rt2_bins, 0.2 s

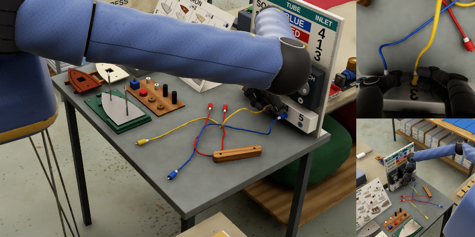R 873 -33 868, 24 4 -97, -16 99 0, 5, tips 0 -16 160, 15 10 159, -15 14 162. Camera -26 -1113 1827, 38 72 -59, 89 -46 0

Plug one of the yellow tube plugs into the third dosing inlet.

0 132 129 128 128 129 128 255 128 130 126 128 126 127 128 127 127
